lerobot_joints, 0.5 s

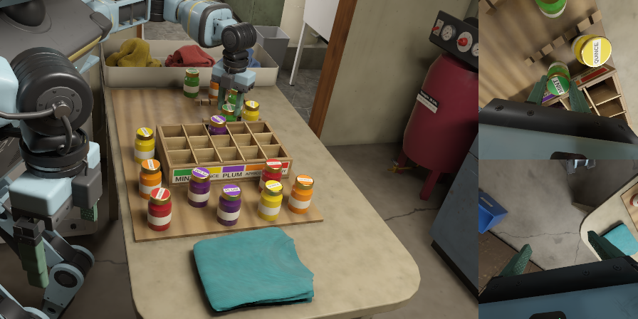R joints 17 123 31 124 124 -84 45, 379 -324 1040, 0 0 -100, 0 100 0, 110. L joints 117 82 -88 112 89 -89 -75, 430 449 864, 0 0 -100, 97 -26 0, 42. Torso joints 352. Base. Camera 625 -697 1470, -10 83 -55, 97 21 13
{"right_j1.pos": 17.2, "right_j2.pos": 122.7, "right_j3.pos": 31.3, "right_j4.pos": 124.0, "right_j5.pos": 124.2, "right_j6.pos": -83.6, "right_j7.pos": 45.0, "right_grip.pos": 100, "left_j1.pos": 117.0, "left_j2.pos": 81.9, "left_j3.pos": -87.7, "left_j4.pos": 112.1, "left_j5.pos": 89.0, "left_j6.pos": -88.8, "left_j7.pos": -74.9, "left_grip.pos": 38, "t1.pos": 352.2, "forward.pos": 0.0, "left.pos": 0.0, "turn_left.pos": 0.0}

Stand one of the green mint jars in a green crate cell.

{"right_j1.pos": 16.8, "right_j2.pos": 122.7, "right_j3.pos": 31.1, "right_j4.pos": 124.2, "right_j5.pos": 123.9, "right_j6.pos": -83.3, "right_j7.pos": 45.1, "right_grip.pos": 100, "left_j1.pos": 124.9, "left_j2.pos": 80.4, "left_j3.pos": -82.7, "left_j4.pos": 112.2, "left_j5.pos": 95.1, "left_j6.pos": -100.3, "left_j7.pos": -72.8, "left_grip.pos": 31, "t1.pos": 355.0, "forward.pos": -0.1, "left.pos": 0.0, "turn_left.pos": 0.0}
